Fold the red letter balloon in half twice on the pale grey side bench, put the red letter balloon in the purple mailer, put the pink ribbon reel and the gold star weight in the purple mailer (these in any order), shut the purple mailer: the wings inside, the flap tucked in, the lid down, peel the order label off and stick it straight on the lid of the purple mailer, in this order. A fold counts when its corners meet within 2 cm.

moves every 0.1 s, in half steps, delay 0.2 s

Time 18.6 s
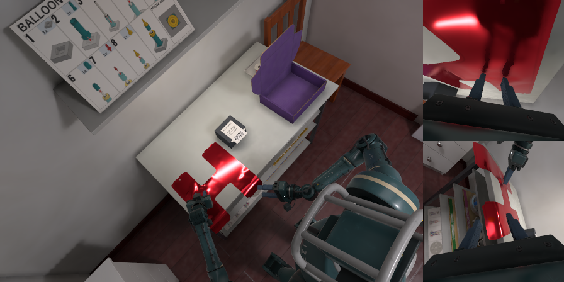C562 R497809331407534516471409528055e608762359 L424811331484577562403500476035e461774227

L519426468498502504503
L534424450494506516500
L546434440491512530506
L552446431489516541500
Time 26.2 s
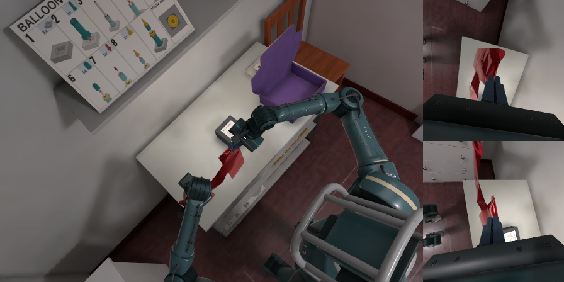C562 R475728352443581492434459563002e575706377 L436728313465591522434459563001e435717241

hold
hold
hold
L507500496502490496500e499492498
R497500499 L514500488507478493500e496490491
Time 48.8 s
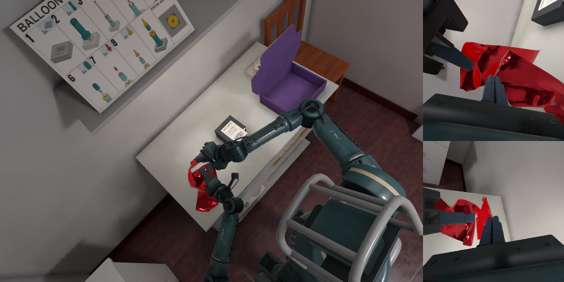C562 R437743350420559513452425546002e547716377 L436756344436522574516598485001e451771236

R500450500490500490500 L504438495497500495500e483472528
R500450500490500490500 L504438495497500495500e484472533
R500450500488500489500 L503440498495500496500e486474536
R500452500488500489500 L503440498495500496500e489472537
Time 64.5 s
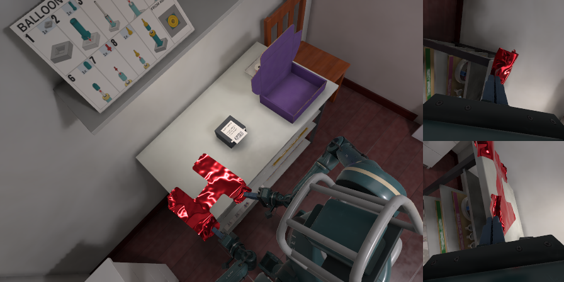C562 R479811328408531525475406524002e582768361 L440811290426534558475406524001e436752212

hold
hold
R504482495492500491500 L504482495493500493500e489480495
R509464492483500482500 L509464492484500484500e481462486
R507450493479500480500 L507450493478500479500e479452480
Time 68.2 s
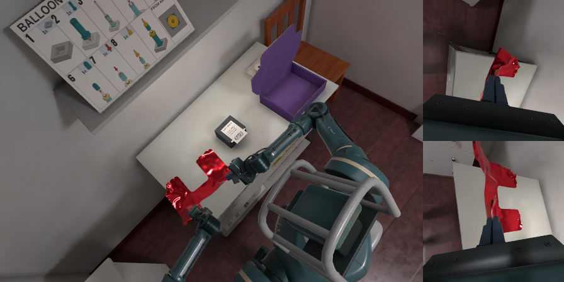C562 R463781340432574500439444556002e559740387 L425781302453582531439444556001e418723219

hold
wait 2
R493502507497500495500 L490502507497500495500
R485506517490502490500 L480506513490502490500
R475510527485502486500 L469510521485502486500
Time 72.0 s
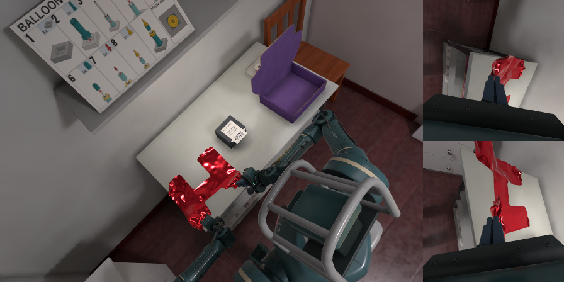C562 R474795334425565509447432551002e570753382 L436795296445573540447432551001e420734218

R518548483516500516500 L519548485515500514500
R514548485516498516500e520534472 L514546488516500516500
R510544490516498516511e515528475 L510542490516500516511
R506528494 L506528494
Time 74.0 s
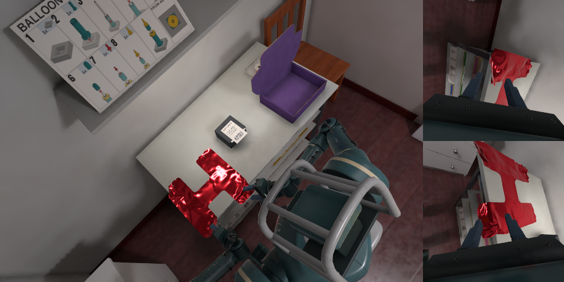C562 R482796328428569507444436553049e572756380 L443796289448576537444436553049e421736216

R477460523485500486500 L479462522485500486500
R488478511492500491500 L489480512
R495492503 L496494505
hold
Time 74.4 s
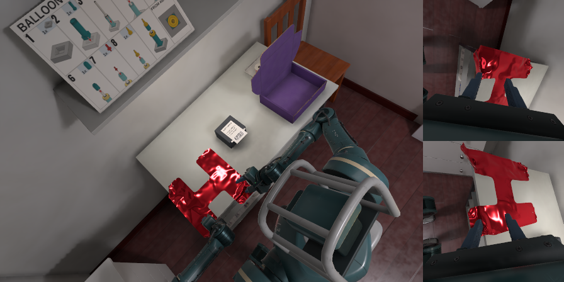C562 R477787332435576498438448559049e567747385 L439787294457585529438448559049e419728218

L500500500500500500500
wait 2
L486502515503492493494
L471506529508484487481
L454512546513472479500
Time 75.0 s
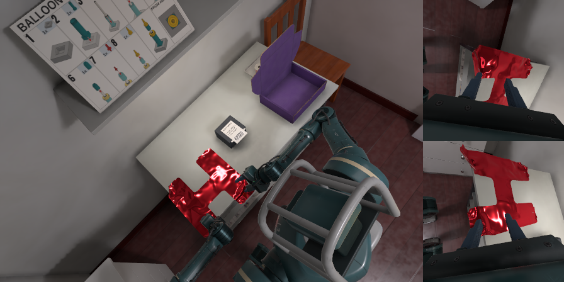C562 R477787332435576498438448559049e567747385 L438787294457586529437449559049e419728218

L443516558516464474482
L435516568520462472500e497502521
L436516570520462472487
L434516571520462472500
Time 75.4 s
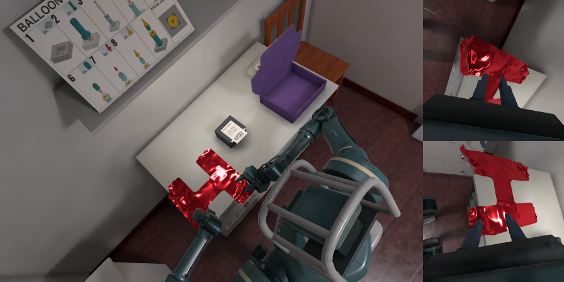C562 R477787332435576498438448559049e567747385 L428789304464589529419455538018e418729221

L434522571517464472500
L432526570516466474500
L430528571516464474492
L431530573518466476500
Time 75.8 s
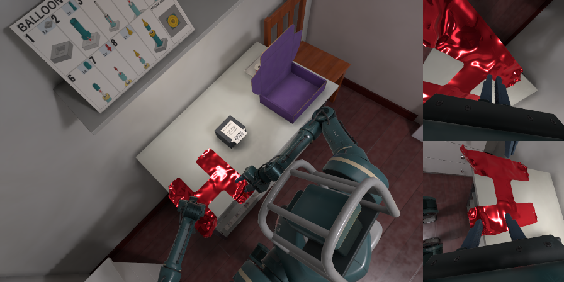C562 R477787332435576499438448559049e567747385 L414794319474591533405470508007e418732229

L433532572518466476500e510524558
L444528557514472481500e510516554
L460518541510482486500
L480510521506490494500
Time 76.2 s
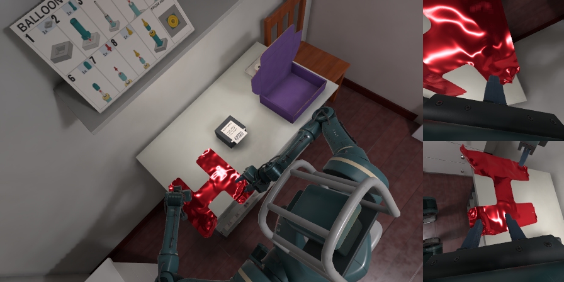C562 R477787332435576498438448559049e567747385 L399800334482590539402488481000e420737241

L493504507
hold
hold
B499499500
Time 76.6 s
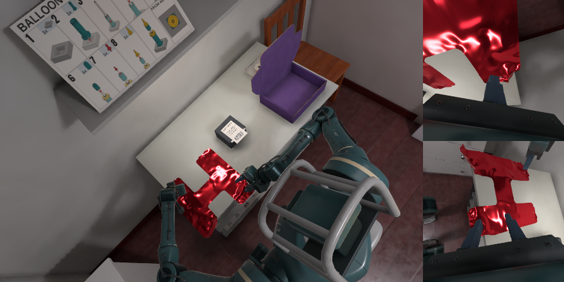C562 R477787332435576498438448559049e567747385 L395802337483590541404493475000e421738243

B492495500
B481487500
B470479500
L504496499 B466476500
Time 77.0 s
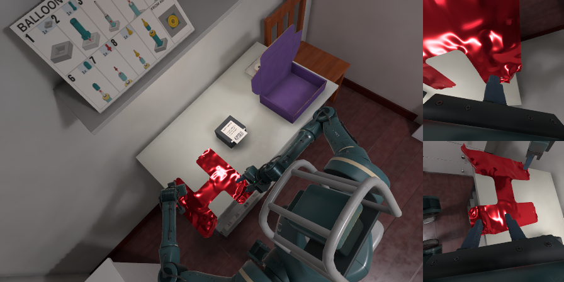C562 R481787332436577498438449559049e571747384 L399802337483590541403493475000e425738243

B470480500
B482488500
hold
hold
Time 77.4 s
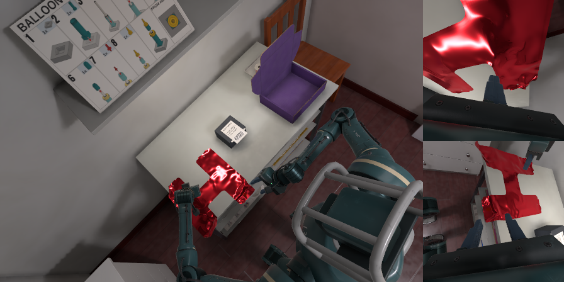C562 R496787329435576499438448559049e586747382 L414801334482590541404492475000e439738240

hold
hold
hold
hold
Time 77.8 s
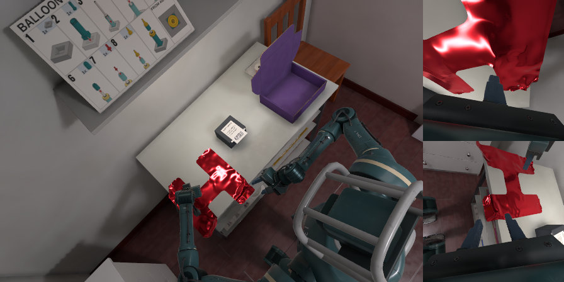C562 R495787329435576498438448559049e585747382 L414802334483590541403493475000e439738240

R506500508 L505506487501500497500
R513500515 L512510468501500494500
R516500520 L520516448502500492500
R515500522 L525520440502500492500
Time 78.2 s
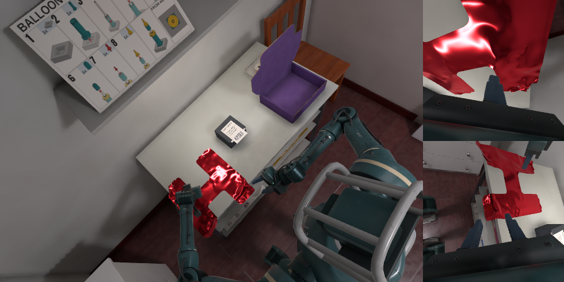C562 R497787331435576499438448559049e588746383 L415803331484590541403495475000e439738237

R518500527 L523528448503500493500
R524498535 L515530466501500494500
R530500540 L508534480
R530500540 L502532489
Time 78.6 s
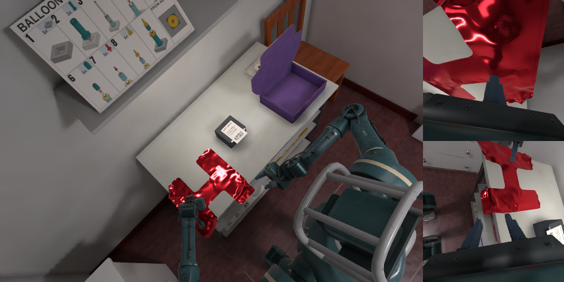C562 R501787337435576498438448559049e595743384 L419808321489590542403500475000e439740227

R529500539 L494520487
R527500540 L485518478
R526502543 L480518475497500499500
R528500541 L480516475
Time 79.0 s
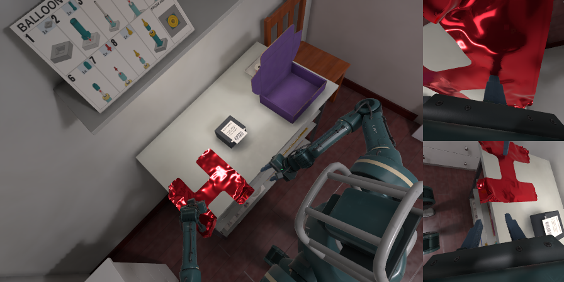C562 R507787345435576498438448559049e607737384 L418810319489589543403500475000e439741225

R528500541 L484506480
R527500540 L490490485
R528502541 L493468490501498497500
R530500540 L490448490507496493518e493472478
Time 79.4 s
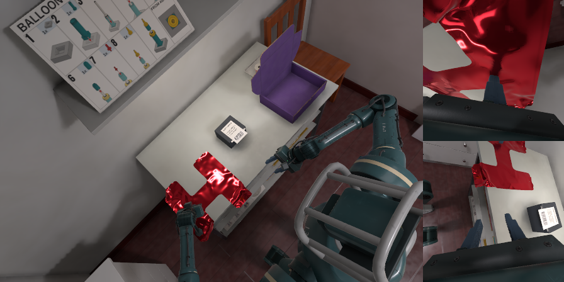C562 R513787354435576498438448559049e617731383 L416810315489590542403500475000e439740222

R530500540 L479450476515488480500e498476461
R528500541 L466462465525480466533
R528500541 L459474458531476457500
R530500540 L459480458533476456527
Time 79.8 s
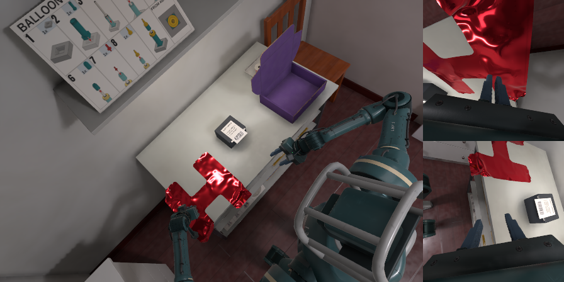C562 R519787363435576498438448559049e625726381 L412800310497586552407517468016e439736214

R530500540 L466492458534476458500
R530500540 L470504455534474458519
R530500540 L473512456533474456500
R527502540 L475514459533476456508
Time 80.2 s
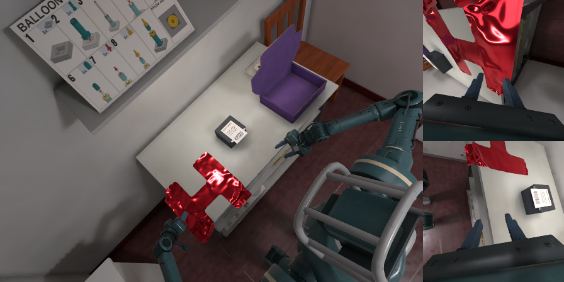C562 R525787372435576499438448559049e632721378 L404798301511569572424553461052e443739205

R527500540 L483520464534476458500
R527500537 L492528467534474458500
R523500530 L505540472534474458500e543572500
R517500525 L514546478532476459500e554584509
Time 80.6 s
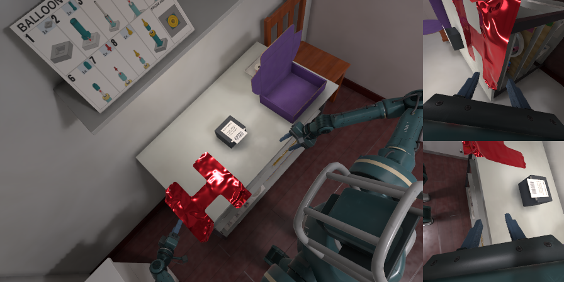C562 R531787380435576499438448559049e636718375 L401803293514544589452581467060e448748203

R515500522 L518546483527480465500e552574513
R512500518 L514532488519486475500e538550513
R508500512 L508516494510492486500e520526508
R503500505 L503506498
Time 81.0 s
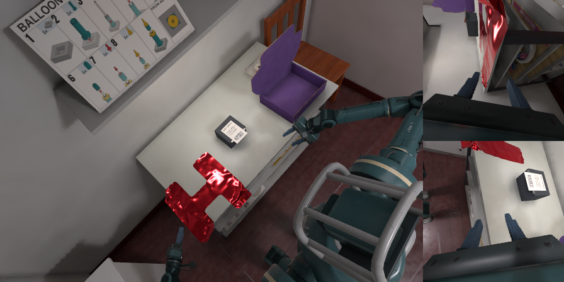C562 R534787385435576499438448559049e638717374 L404811289508523597478595480060e458763205

hold
hold
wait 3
L499500503
hold
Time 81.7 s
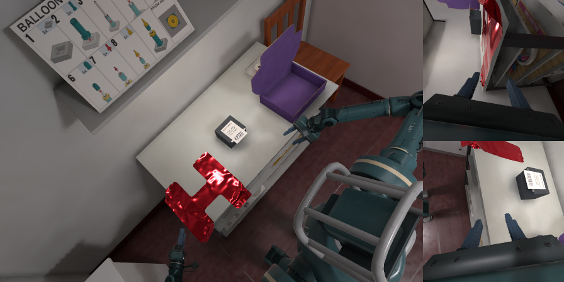C562 R535787385435576499438448559049e639717374 L404812288508521597481596481060e459764205

hold
hold
L500498522500502500496
L500498543500502500493e500512532
L502500557e500514539
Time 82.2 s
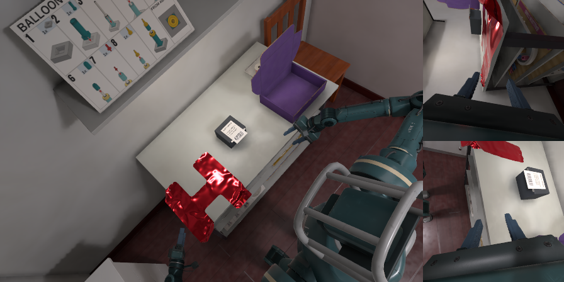C562 R535787385435576499438448559049e639717374 L404812289508521597481596481060e458764207

L504502553498502501497e497510538
L503500551
L502498549499502498500
L500500532
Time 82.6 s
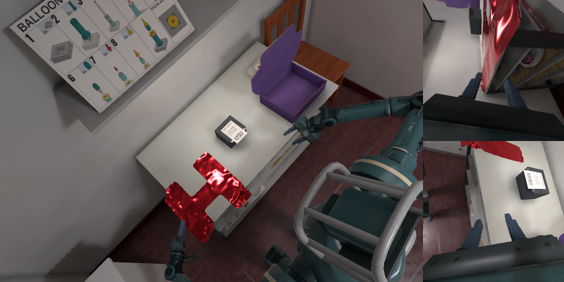C562 R535787385435576499438448559049e638716374 L405812300509522597480596481050e458767215

hold
hold
L500498500500500500490
hold
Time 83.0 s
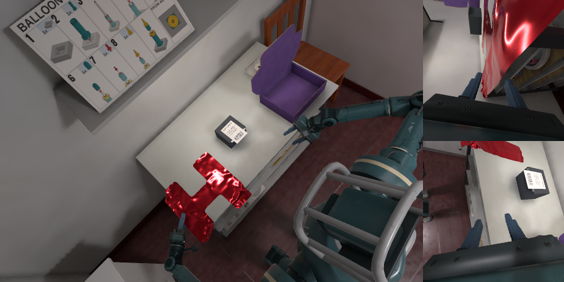C562 R535787385435576499438448559049e638716374 L404812306510522597481596480050e457767218

hold
hold
L500500500500500500490
hold
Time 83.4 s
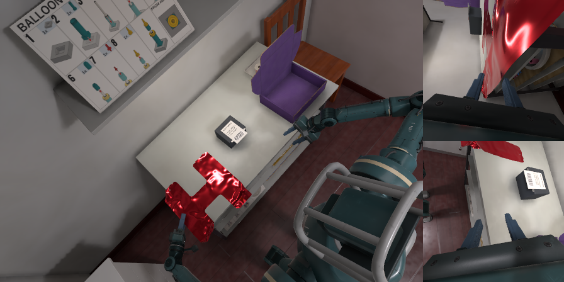C562 R535787385435576499438448559049e638716374 L404812306510522597481596480040e457767218

L500498500
hold
hold
hold
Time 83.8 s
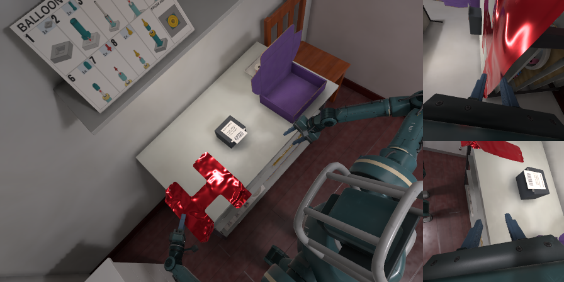C562 R535787385435576499438448559049e638716374 L404811306510522597481596480030e457767218

L500500500500500500490
hold
L500498500
hold
L500500500500500500490
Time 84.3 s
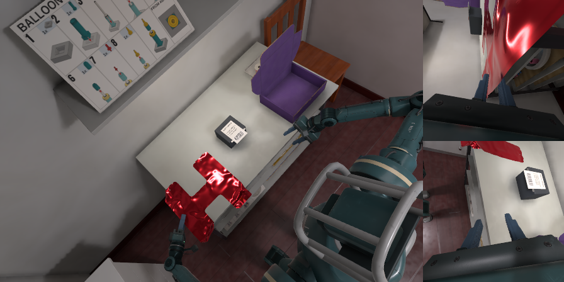C562 R535787385435576499438448559049e638716374 L404811306510522597481596480020e457767218

L500500500
hold
L500498500
L500498500500500500490
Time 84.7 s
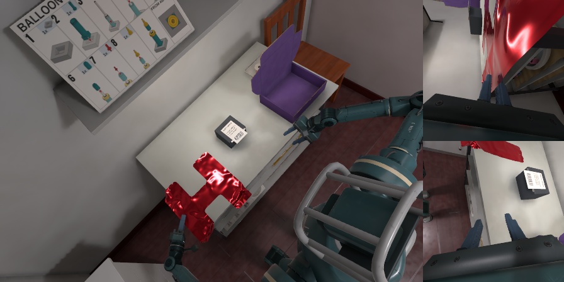C562 R535787385435576499438448559049e638716374 L404811306510522597481596480010e457767218

hold
hold
hold
hold
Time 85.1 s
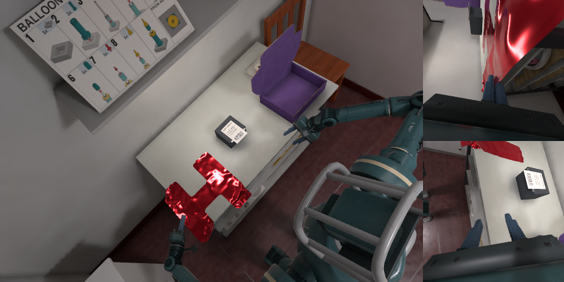C562 R535787385435576499438448559049e638716374 L404811306510522597481596480001e457766218

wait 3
L504482502493500507500
L506464506487500513500
L509456506485500517500
L509456506486500515500
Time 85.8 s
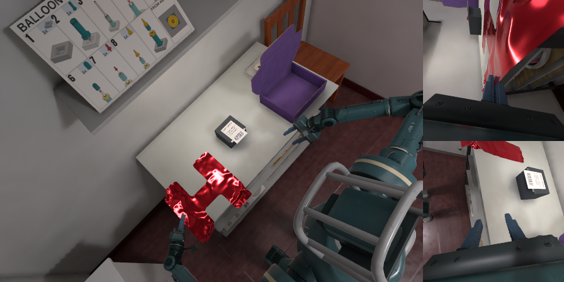C562 R534787385435576499438448559049e638716374 L405807306509527596476594476001e457765213

L509458506486500515500
L506460506486500515500
L505474504
L501490502498502504500
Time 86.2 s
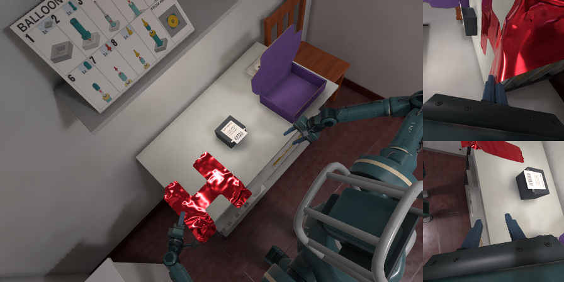C562 R535787385435576499438448559049e638716374 L407798308505538592466588466001e454758204

L500500500
hold
hold
hold
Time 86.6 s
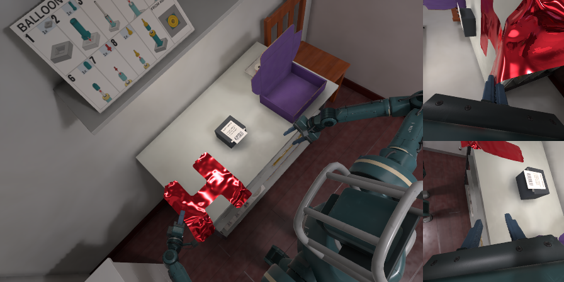C562 R534787385435576499438448559049e638716374 L407797308505539592465587465001e453757204

hold
hold
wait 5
L507488507490500510500e485472488
L515476514481500518500
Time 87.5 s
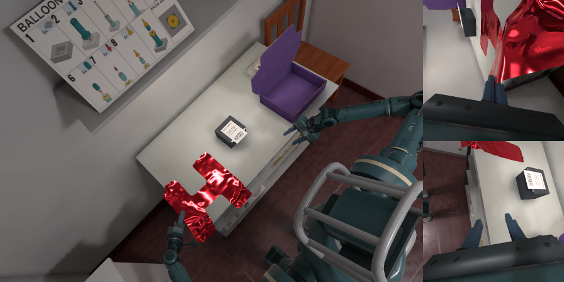C562 R535787385435576499438448559049e638716374 L407797308505539592465587465001e453757204

L523462520473500528500
L530454526468500534500
L532452529466500535500e456414510
L533458528466502532500e463432527
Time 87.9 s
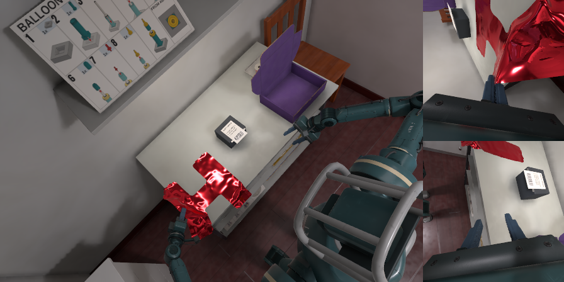C562 R535787385435576499438448559049e639717374 L410791311498553585452574452001e446743201

L536464531464502536500e472458541
L540468538461500539500
L542468544460498541500
L544474547460498544500
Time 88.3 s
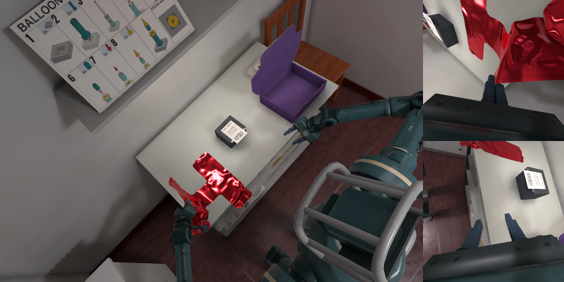C562 R534787385435576499438448559049e638716374 L418783318483571569436545437001e440734209

L546482546460500544500
L550488548459500542500
L550496548460500541500e508492637
L551506550462500540500
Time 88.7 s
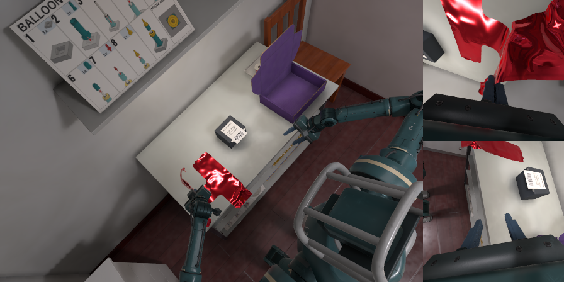C562 R535787385435576499438448559049e638716374 L427777328459579546429504430001e438735233

L550514548464500539500
L549522547466500535500
L549528547466500535500
L546536543466500535500
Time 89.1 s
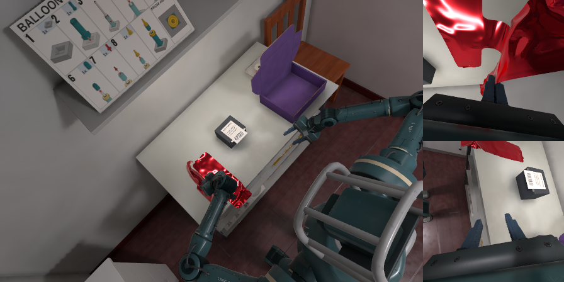C562 R535787385435576499438448559049e638716374 L438779339437574524434465434001e444735260

L541538540469500533500
L532532529476500526500
L521520520484500516500
L508508509493500507500
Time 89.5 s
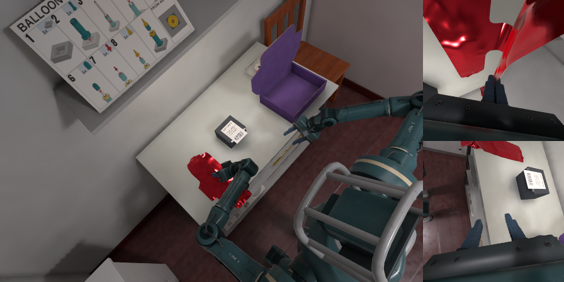C562 R535787385435576499438448559049e638716374 L447786348421560508446436446001e458738280

L501502502
hold
hold
hold
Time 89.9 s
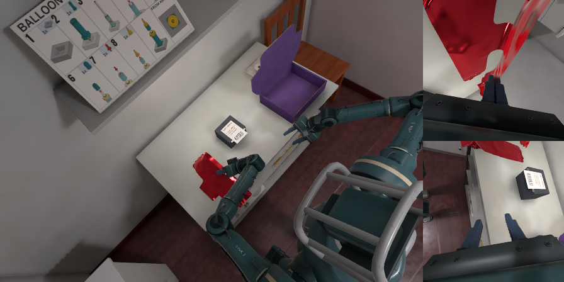C562 R534787385435576499438448559049e638716374 L449788350418556505449430449001e461739282

hold
hold
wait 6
L504512502498500501500
L507526507495500503500
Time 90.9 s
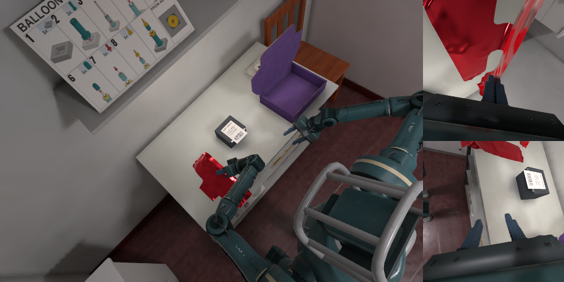C562 R535787385435576499438448559049e638716374 L449788350418557505449431449001e461739282

L513542513494500506500e533516521
L517550515494502506500e540520524
L516552513496502505500e540522519
L512548511497500502500e539524515
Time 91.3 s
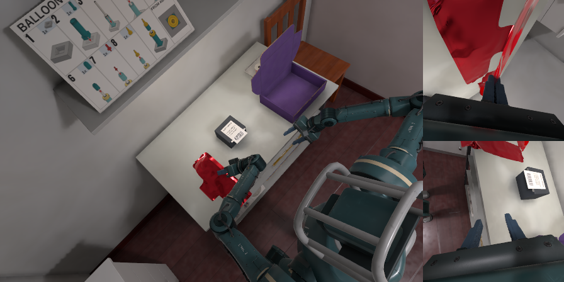C562 R535787385435576499438448559049e639717374 L451794352416554503451428451001e467742286

L510544510498500501500
L508540509
L505524504
hold
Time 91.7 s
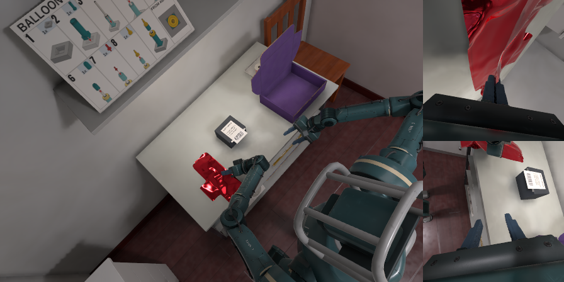C562 R535787385435576499438448559049e638716374 L453804354415553502453426453001e475747289

hold
hold
hold
hold
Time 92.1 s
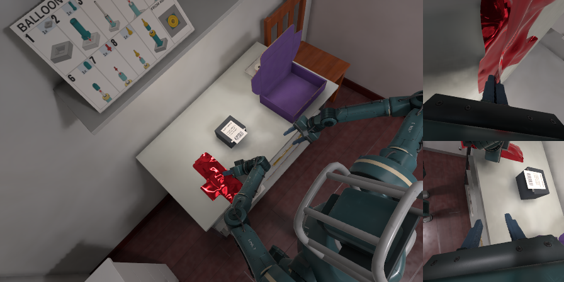C562 R535787385435576499438448559049e638716374 L453806354415553502453426453001e476747289

hold
L500500500
hold
L499494498
L498480497
L492462491
L487442487503500498500
L479432483507500493500
